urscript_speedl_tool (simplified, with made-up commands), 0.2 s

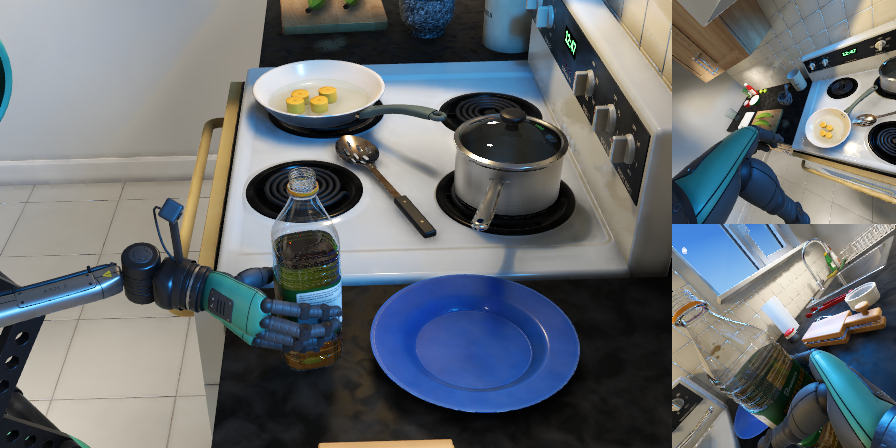R -41 706 893, 90 19 39, 40 -1 -92, 96, tips 15 -12 123, 21 97 126, 4 100 125, -12 100 122, -28 100 104. L -330 323 1441, 0 100 0, -69 0 -72, 96, tips 15 12 123, 21 -106 124, 4 -106 125, -13 -107 122, -28 -104 102. Camera 1712, -1 56 83, 100 2 0

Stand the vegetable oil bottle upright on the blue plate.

right: speedl(in_tool([0.000, 0.000, 0.000, 0.00, 0.00, 0.00]), a=5)
right: rq_move(12)
right: set_thumb([0.000, 0.000, 0.000])
right: set_index([0.000, -0.014, 0.000])
right: set_middle([0.000, -0.016, 0.000])
right: set_ring([0.000, -0.016, 0.000])
right: set_little([0.000, 0.000, 0.000])
left: speedl(in_tool([0.000, 0.000, 0.000, 0.00, 0.00, 0.00]), a=5)
left: rq_move(0)
left: set_thumb([0.000, 0.000, 0.000])
left: set_index([0.000, 0.000, 0.000])
left: set_middle([0.000, 0.000, 0.000])
left: set_ring([0.000, 0.000, 0.000])
left: set_little([0.000, 0.000, 0.000])
